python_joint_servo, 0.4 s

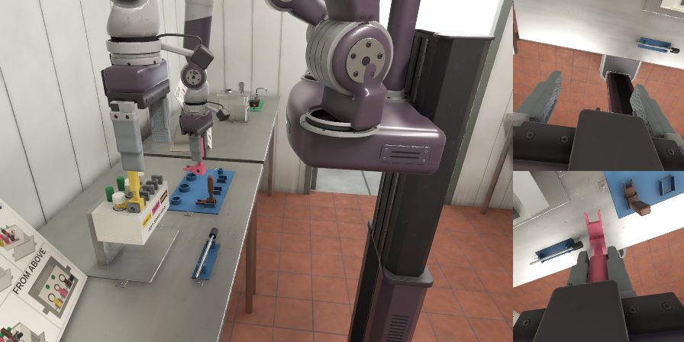R joints -11 51 3 118 -3 8 26, 397 -122 234, -1 -1 -100, -20 -98 1, 25. L joints 21 9 14 120 0 38 -22, 349 300 427, 0 -1 -100, 0 -100 1, 94. Torso joints 971. Base. Camera 135 756 624, 10 -89 -44, -99 -12 2
right.servo_j([-0.199, 0.886, 0.049, 2.066, -0.050, 0.147, 0.454])
right.gripper.move(0.025)
left.servo_j([0.369, 0.148, 0.243, 2.096, 0.007, 0.657, -0.375])
left.gripper.move(0.094)
torso.move(0.971)
base.move(0.000, 0.000, 0.000)

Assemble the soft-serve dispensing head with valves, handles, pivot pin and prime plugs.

right.servo_j([-0.497, 0.926, 0.010, 1.918, 0.002, 0.291, 0.783])
right.gripper.move(0.015)
left.servo_j([0.370, 0.149, 0.243, 2.096, 0.009, 0.657, -0.378])
